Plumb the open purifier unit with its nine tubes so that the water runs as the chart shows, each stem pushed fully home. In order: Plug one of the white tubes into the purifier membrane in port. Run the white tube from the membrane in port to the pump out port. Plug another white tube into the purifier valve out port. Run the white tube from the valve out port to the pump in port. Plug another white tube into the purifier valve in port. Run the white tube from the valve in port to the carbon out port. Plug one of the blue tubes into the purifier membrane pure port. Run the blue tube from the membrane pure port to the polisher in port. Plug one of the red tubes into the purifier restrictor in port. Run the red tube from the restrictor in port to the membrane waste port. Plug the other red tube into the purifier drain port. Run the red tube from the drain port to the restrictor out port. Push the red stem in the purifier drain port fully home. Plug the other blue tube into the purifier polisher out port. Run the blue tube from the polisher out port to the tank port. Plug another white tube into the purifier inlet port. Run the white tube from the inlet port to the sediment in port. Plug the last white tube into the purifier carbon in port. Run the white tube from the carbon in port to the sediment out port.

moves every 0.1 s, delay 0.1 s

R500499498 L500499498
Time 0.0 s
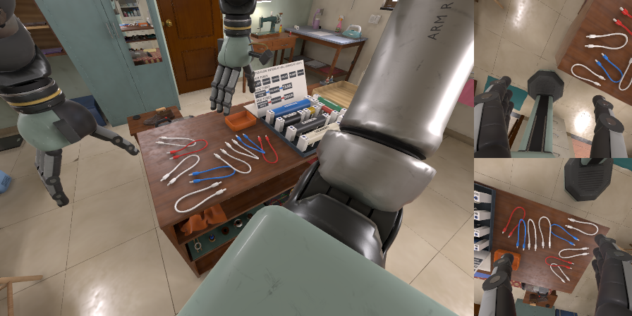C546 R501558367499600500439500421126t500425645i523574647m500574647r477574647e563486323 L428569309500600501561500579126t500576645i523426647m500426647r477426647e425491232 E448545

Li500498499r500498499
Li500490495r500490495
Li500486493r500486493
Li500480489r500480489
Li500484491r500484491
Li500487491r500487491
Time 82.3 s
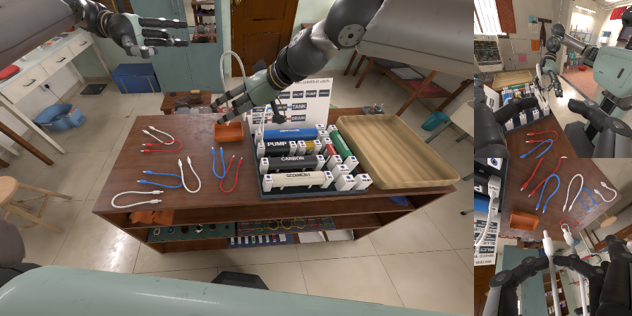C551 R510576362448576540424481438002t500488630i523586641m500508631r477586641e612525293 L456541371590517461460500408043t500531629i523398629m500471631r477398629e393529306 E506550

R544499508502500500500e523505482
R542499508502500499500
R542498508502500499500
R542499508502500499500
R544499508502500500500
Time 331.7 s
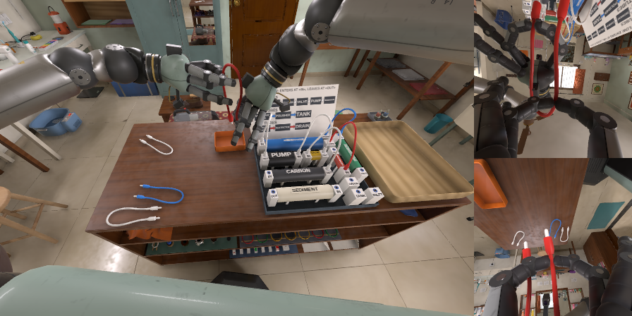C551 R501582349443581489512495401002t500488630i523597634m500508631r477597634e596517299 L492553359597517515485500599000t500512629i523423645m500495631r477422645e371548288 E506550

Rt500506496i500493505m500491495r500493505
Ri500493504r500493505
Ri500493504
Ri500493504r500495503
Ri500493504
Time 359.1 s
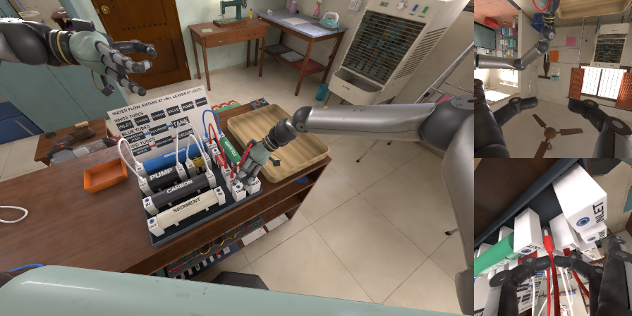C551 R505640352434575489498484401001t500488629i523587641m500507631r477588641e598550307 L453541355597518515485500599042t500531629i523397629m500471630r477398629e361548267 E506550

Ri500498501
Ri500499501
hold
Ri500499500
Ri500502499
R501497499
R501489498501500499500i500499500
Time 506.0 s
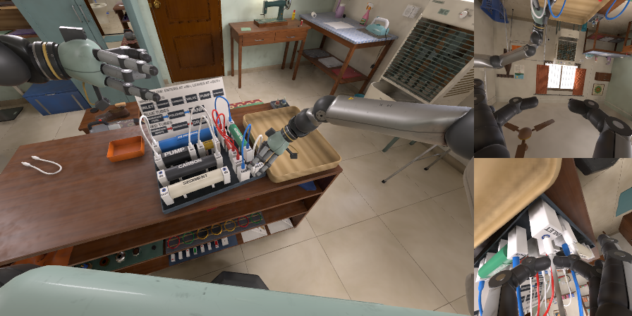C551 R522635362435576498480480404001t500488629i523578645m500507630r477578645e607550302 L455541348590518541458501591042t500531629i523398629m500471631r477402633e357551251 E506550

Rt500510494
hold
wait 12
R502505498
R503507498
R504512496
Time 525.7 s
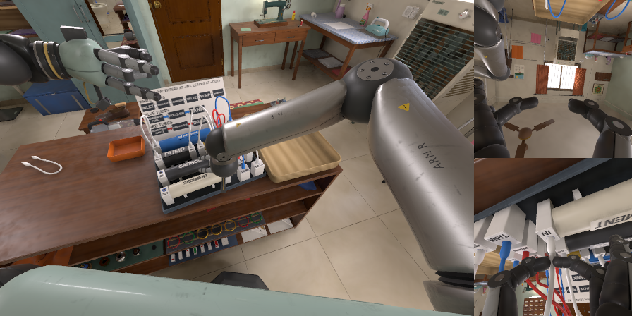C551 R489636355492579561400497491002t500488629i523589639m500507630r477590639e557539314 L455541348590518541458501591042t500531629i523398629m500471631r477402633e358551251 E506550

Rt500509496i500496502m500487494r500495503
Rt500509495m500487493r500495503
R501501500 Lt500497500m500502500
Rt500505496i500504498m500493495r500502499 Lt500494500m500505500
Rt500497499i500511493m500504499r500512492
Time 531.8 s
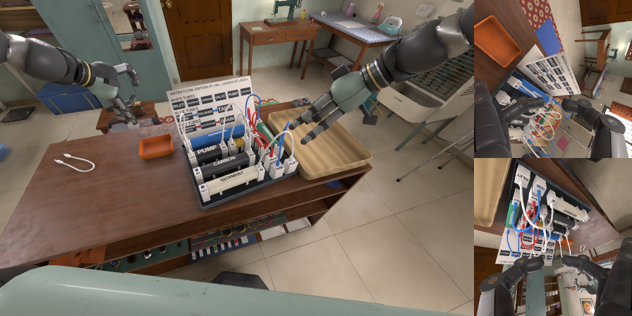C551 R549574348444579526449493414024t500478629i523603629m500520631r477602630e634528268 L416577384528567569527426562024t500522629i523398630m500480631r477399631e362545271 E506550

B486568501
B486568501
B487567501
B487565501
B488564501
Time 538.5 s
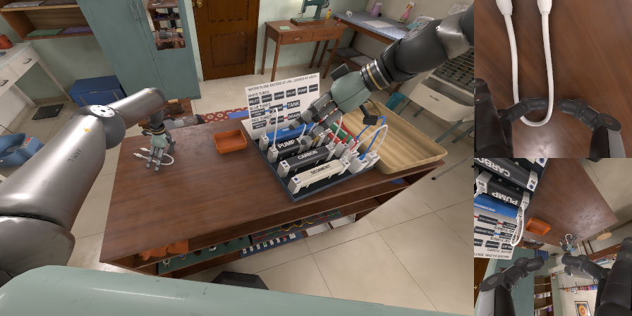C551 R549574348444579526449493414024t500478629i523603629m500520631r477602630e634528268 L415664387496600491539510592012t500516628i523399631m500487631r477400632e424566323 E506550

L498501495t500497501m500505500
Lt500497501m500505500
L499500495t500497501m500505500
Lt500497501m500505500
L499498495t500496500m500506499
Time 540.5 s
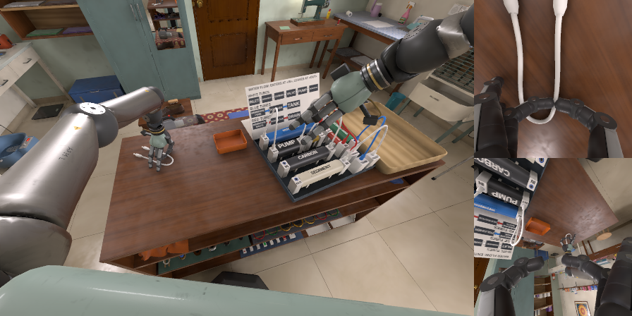C551 R549574348444579526449493414024t500478629i523603629m500520631r477602630e634528268 L414663385496599491539510592000t500512629i523417643m500494631r477416642e421564322 E506550

Li500501500r500504502
hold
Li500503501r500501500
Lr500502501
Li500504501r500503501
Li500503501
L500498498
L500492498
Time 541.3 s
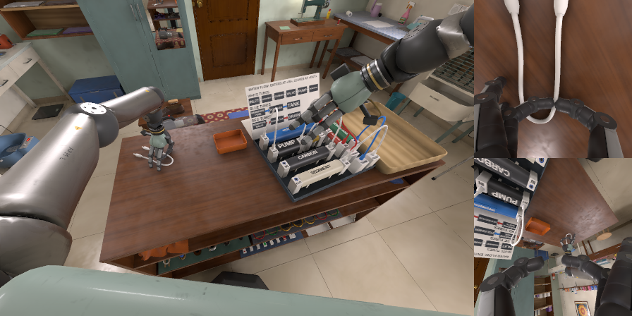C551 R549574348444579526449493414024t500478629i523603629m500520631r477602630e634528268 L414663385495599490539511592000t500512629i523421644m500494631r477421644e421564323 E506550

L499484498r500502501
L499477497501500499500
L500471497502500499500
L500465497505500498500
L500458497509500496500
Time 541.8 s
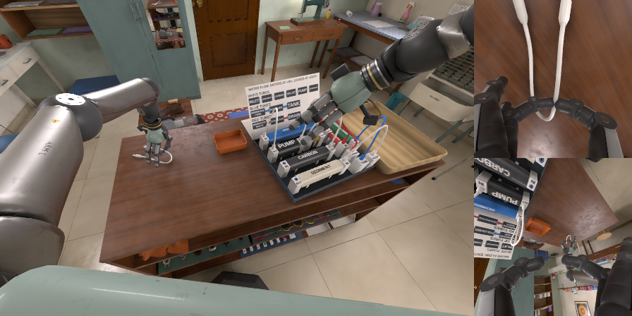C551 R549574348444579526449493414024t500478629i523603629m500520631r477602630e634528268 L414652385497600493539508592000t500512629i523422645m500494631r477422645e409554319 E506550

L498453497512499494500
L498450497514498493500e453472469
L499449497514495493500e461474469
L501449497512493492500
L501450498511490492500
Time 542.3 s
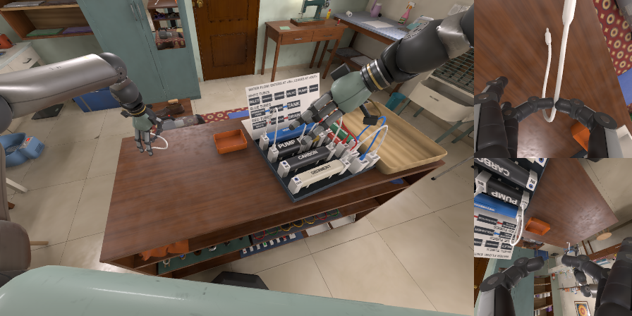C551 R549574348444579526449493414024t500478629i523603629m500520631r477602630e634528268 L414623385508598520532478592000t500512629i523422645m500495631r477422645e384540302 E506550

L501451498510488492500
L501454498509487491500
L501457497508488490500
L503460497507488488500
L505463497506489487500
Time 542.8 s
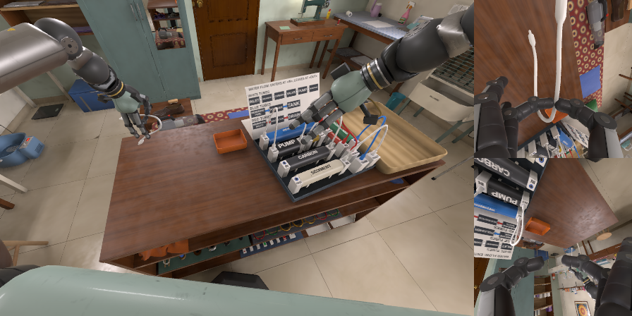C551 R549574348444579526449493414024t500478629i523603629m500520631r477602630e634528268 L415598385518590539504459591000t500512629i523422645m500495631r477422645e373538289 E506550

L505466497505490487500
L506467496505490487500
L508468496505490486500
L509468495504491485500
L513470493503494484500
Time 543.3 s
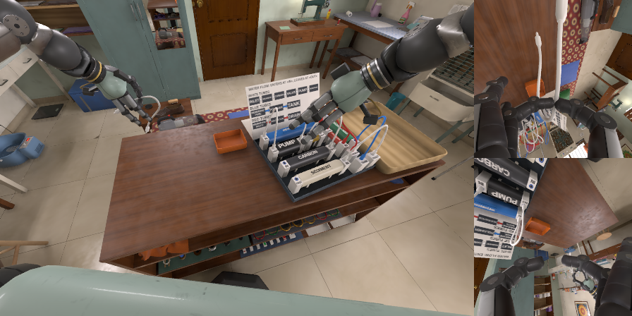C551 R549574348444579526449493414024t500478629i523603629m500520631r477602630e634528268 L419581383532579552475454585000t500512629i523422645m500495631r477422645e367540280 E506550

L517472493502496484500
L520475491501498483500
L523475491500500482500
L523476490500501482500
L524476490500501482500
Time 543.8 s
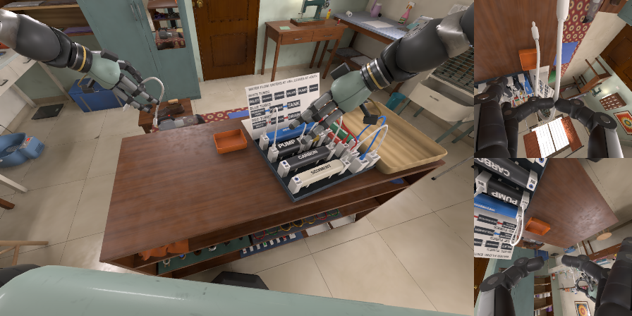C551 R549574348444579526449493414024t500478629i523603629m500520631r477602630e634528268 L430566380553564555458463583000t500512629i523422645m500495631r477422645e364542274 E506550

L525476489500501482500
L527478488500502483500
L532482487499504484500
L537486486498506485500
L542491485497509487500e502500506
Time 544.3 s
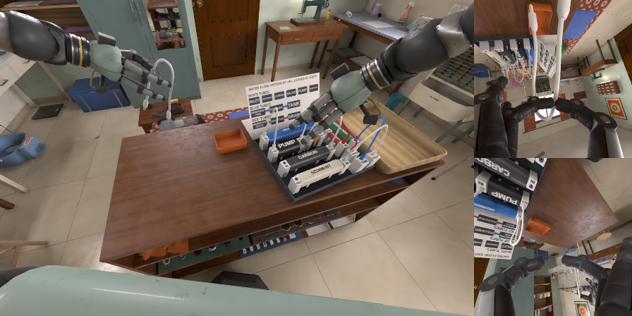C551 R549574348444579526449493414024t500478629i523603629m500520631r477602630e634528268 L445556375571547552453477585000t500512629i523422645m500495631r477422645e363545272 E506550

R497499499 L546494483497512488500
R478499502499498501500 L548494482497512488500
R457498505498495503500 L549496482497512488500
R447497507498494503500 L547496484497512488500
R446497508499495503500e472493533 L547496483496512489500
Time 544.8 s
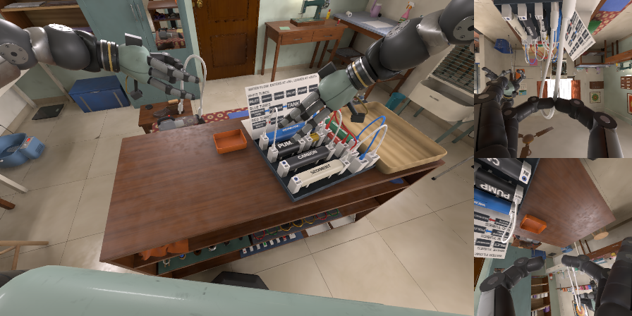C551 R534574350441578521455489412024t500478629i523603629m500520631r477602630e626526279 L474553365591530530470493595000t500511629i523422645m500495631r477422645e366547279 E506550

R446497507499495504500e470495532 L548496482497512489500
R451498505498495504500e471497529 L545496482497512489500
R470498502 L529497488498507493500
R491498500500499501500 L510498496500502497500
hold
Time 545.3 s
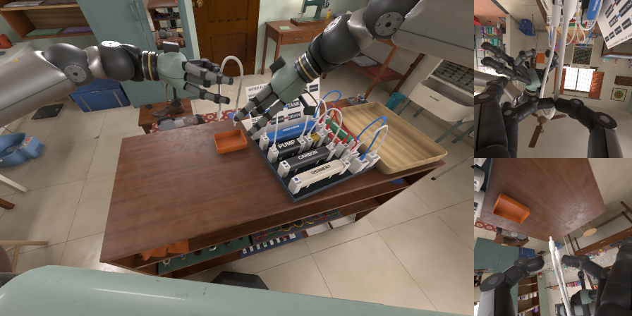C551 R513573353436576515461485409024t500478629i523603629m500520631r477602630e615524289 L492552358597517515485501599000t500511629i523422645m500495631r477422645e371550287 E506550

hold
hold
hold
R501500500 L500500500
L500501501
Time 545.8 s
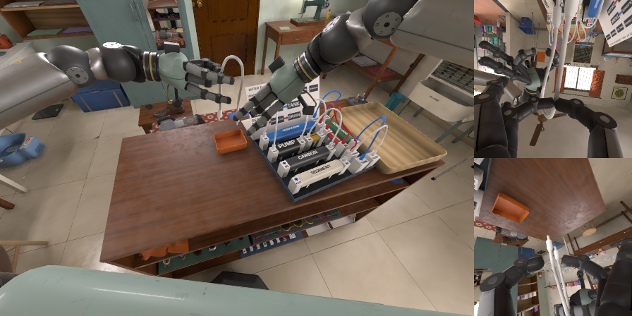C551 R514573353436575515461485409024t500478629i523603629m500520631r477602630e615524290 L492552359598517514485501599000t500511629i523422645m500495631r477422645e371550288 E506550

R501499499
L501499499
hold
L501499499
R499500499501501500500
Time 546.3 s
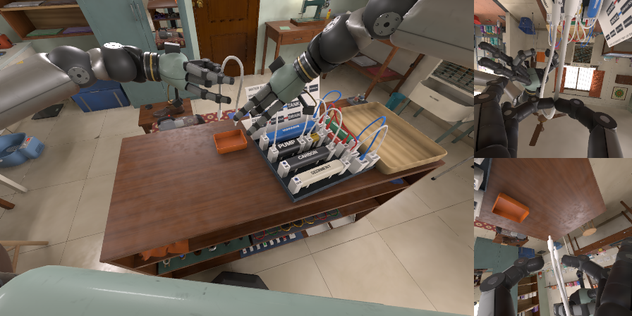C551 R514573353436575515461485409024t500478629i523603629m500520631r477602630e615524290 L492552359598517514485501599000t500511629i523422645m500495631r477422645e371550288 E506550

R489507501501506500500
R479514504500512500500
R475514506500512500500
R476511507501509500500
R479508508501505500500
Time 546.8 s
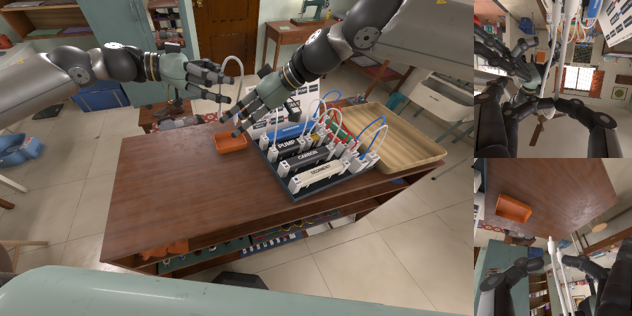C551 R505578356439575525448485416024t500478629i523603629m500520631r477602630e609526295 L492552359597517514485501599000t500511629i523422645m500495631r477422645e371550288 E506550

R484504508
R491501505
hold
hold
hold
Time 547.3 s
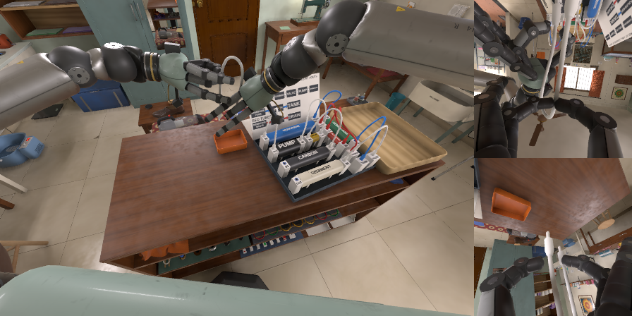C551 R499580359440575527446486417024t500478629i523603629m500520631r477602630e605527298 L492552359598517514485501599000t500511629i523422645m500495631r477422645e372550288 E506550

hold
hold
hold
R501499498
hold
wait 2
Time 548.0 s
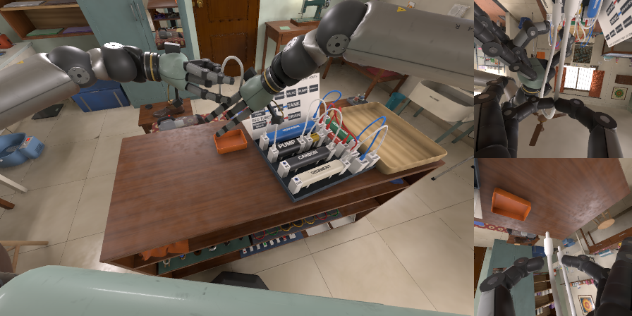C551 R499580359440575527446486417024t500478629i523603629m500520631r477602630e605527298 L492552359597517514485501599000t500511629i523422645m500495631r477422645e371550288 E506550

R502498499t500504500m500497500
R504497499t500506500m500495500
Rm500495500
Rm500495500
Rt500503500m500495500
Rm500495500
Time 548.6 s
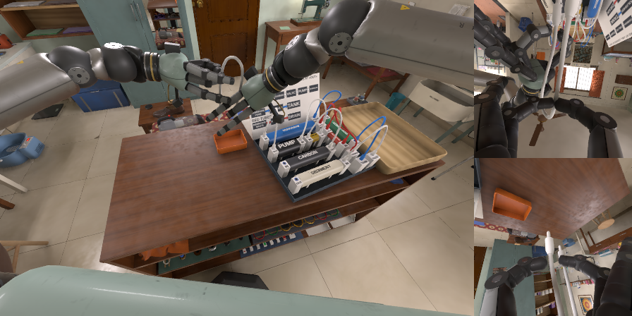C551 R500580359440575527446486417013t500483629i523603629m500514631r477602630e606526298 L492552359597517514485501599000t500511629i523422645m500495631r477422645e371550288 E506550

Rt500503500m500495500
Rt500504500m500495500
Rt500504500m500495500
Rt500504500m500495500
Rt500505500m500494500
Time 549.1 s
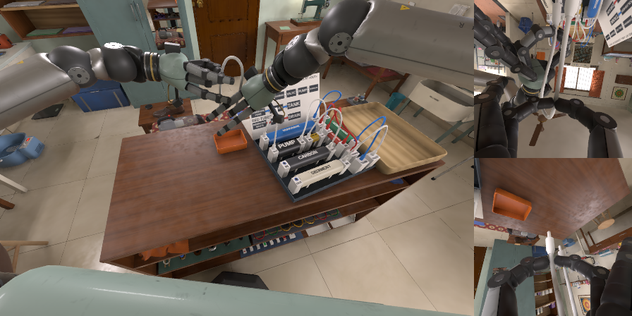C551 R500580359440575527446486417004t500487629i523603629m500509631r477602630e606526298 L492552359597517514485501599000t500511629i523422645m500495631r477422645e371550288 E506550

Rt500505499m500494499
Rt500503498m500494497
Rt500508495i500497503m500488492r500496504
R502499499t500511492i500493506m500483488r500494505 L500499498
R505499499501501496500i500492506m500482488r500494505 L494498497t500498498i500494497m500505495r500493497
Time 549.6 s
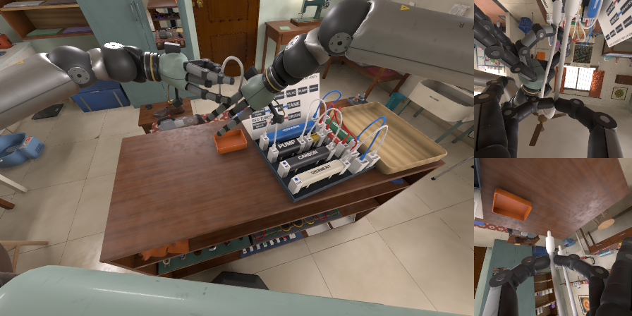C551 R500580359440575527446486417002t500487630i523602630m500508632r477601631e606526298 L492552359597517514485501599000t500511629i523422645m500495631r477422645e371550288 E506550

R509499500502501491500i500493506r500494505 L488496497t500510501i500483491m500489499r500486492
R509499500503500489500t500511493i500494505r500494505 L481495496t500518500i500480488m500478499r500478486
R508499501503499490500i500493504r500493505 L477495495t500520501i500483489m500477499r500482488
R506499500502500494500 L474494495t500514500i500489491m500484500r500487490
R503499499 L471493495t500507500
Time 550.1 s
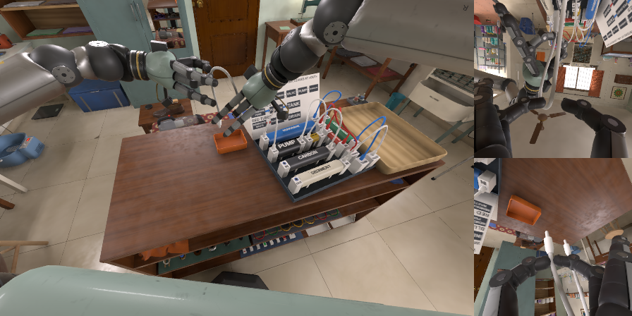C551 R504580360452582530444498417002t500488630i523588641m500507632r477590639e602520298 L481550358598517515485501599038t500528629i523401632m500473631r477399631e367550281 E506550

Rr500496502 L469492495m500498500
Rr500496503 L469490496r500496497
Rr500495503 L467487497r500496496
L465485498
Rr500500499 L464485498r500499499
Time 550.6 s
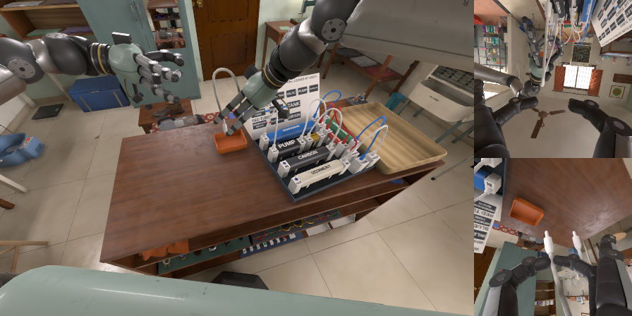C551 R504580360452583530444498417002t500488630i523584643m500507632r477584643e602520298 L462545356598517515485501599043t500531629i523398629m500471631r477398629e362549271 E506550

Rr500500499 L466485498500500501500
Rr500498501 L480489498
Rr500495503
Rr500494503 L502499499
Rr500497501
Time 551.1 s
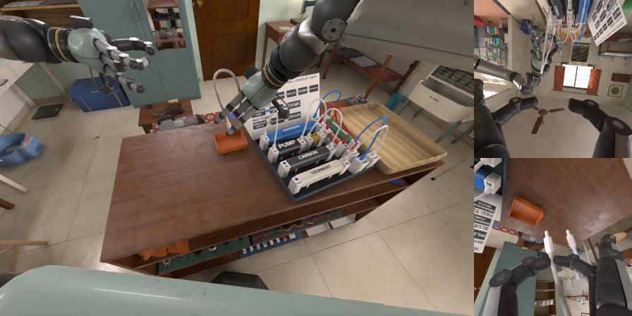C551 R504580360452583530444498417002t500488630i523584643m500507632r477582644e602520298 L453540356597517515485501599043t500531629i523398629m500471631r477397629e362549268 E506550

hold
Rr500499500
R500499498 L501499497
R500499498 L502498497
hold
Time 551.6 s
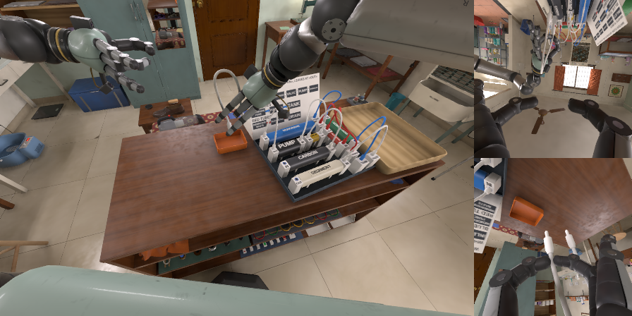C551 R504580360452583530444498417002t500488630i523584643m500507632r477578645e602520298 L452541356597517515485501599043t500531629i523398629m500471631r477397629e361549268 E506550

hold
hold
R519497498500496500500e512499492
R537494498500493501500e525501484
R545493499500492502500e529504481
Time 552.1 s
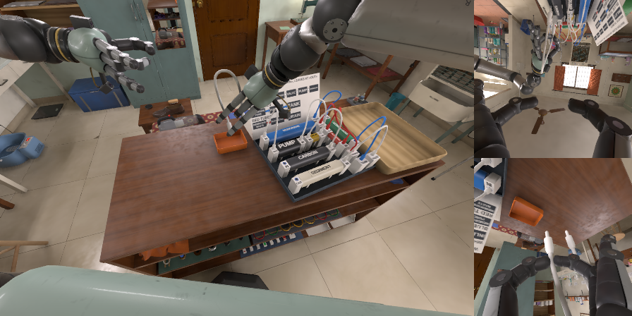C551 R509579360451583529447498415002t500488630i523584643m500507632r477578645e608520294 L453540356597517515485501599043t500531629i523398629m500471631r477397629e362549268 E506550

R545494499500491501500 Le501497501
R544493499500491501500
R542493499500492501500
R542494499500492501500
R543494499500492501500
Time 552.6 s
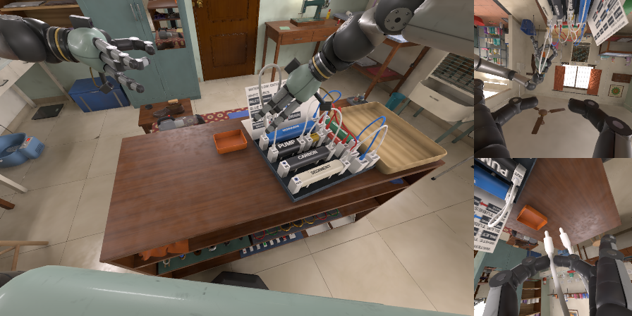C551 R535576360445581520463498407002t500488630i523584643m500507632r477578645e620522284 L453540356597517515485501599043t500531629i523398629m500471631r477397629e361548267 E506550

R543493499500492501500
R543493499500492501500
R543494499499492501500
R541494499499492501500e500492495
R536498499500492501500e498492497
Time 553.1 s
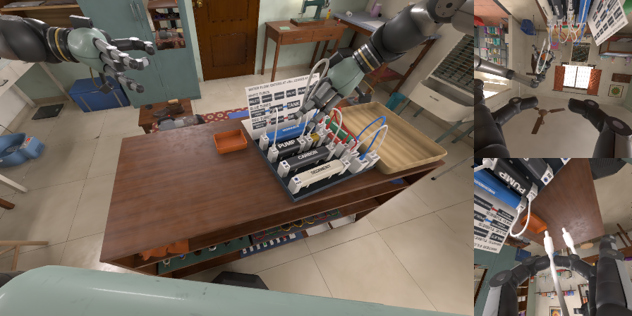C551 R558572360440579511478497403002t500488630i523584643m500507632r477578645e625521278 L452540356597517515485501599043t500531629i523398629m500471631r477397629e361548267 E506550

R528504499500494500500
R516514499500496500500
R505522498500497500500
R497529497
R492533497
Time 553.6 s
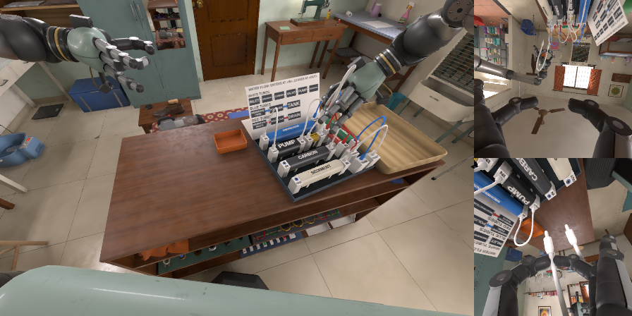C551 R565580360439579506485497401002t500488630i523584643m500507632r477578645e626523278 L453540356597517515485501599043t500531629i523398629m500471631r477397629e361548267 E506550

R490534497
R489533497
R489533497499500501500
R490534496
R490534497
